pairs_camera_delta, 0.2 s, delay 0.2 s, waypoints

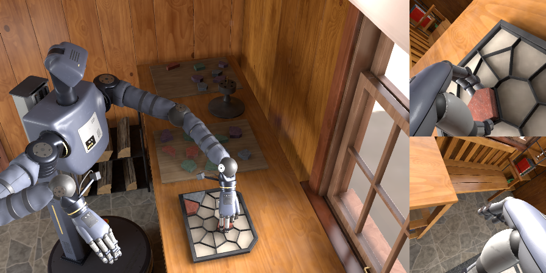R -304 323 1259, 0 76 64, 81 38 -45, 96, tips 15 -12 123, 21 106 124, 4 106 125, -13 107 122, -28 104 102. L 72 330 1606, 0 76 64, -2 -64 76, 45, tips 15 -16 124, 24 -77 126, 7 -74 125, -10 -43 56, -22 -41 51. Base. Camera 2143, 0 -76 -64

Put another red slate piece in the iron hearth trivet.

R: position x=+0 y=+0 z=+0 rotation rx=+0.0 ry=+0.1 rz=-0.1 | L: position x=+0 y=+0 z=+0 rotation rx=+0.0 ry=+0.2 rz=+0.3 grip=-1 thumb thumb_x=+0 thumb_y=+1 thumb_z=+0 index index_x=+0 index_y=-1 index_z=+0 middle middle_x=+0 middle_y=-1 middle_z=+0 ring ring_x=+0 ring_y=+1 ring_z=+0 little little_x=+1 little_y=+1 little_z=+1
